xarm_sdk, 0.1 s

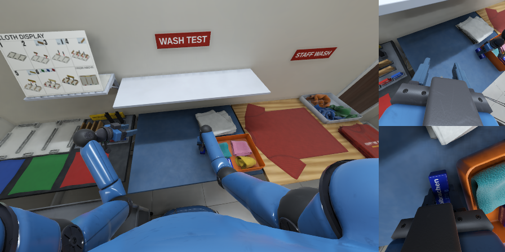R 557 -159 805, 0 0 -100, -18 -98 0, 36. L 565 278 1095, 61 -48 -62, -62 -79 0, 58. Base. Head -6 52. Camera 106 -8 1671, 61 -7 -79, -11 -99 0
right.set_servo_cartesian([557.0, -159.0, 805.1, -179.9, 0.3, -10.3])
right.set_gripper_position(323)
left.set_servo_cartesian([565.3, 278.4, 1095.2, 179.8, -51.4, -38.0])
left.set_gripper_position(524)
base.move(0.0, 0.0, 0.0)
head.move(-6.1, 51.9)

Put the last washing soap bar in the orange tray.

right.set_servo_cartesian([557.3, -158.0, 825.8, -179.9, 0.3, -9.8])
right.set_gripper_position(296)
left.set_servo_cartesian([565.0, 278.4, 1095.3, 179.8, -51.4, -38.0])
base.move(0.0, 0.2, 0.0)
head.move(-6.0, 52.0)
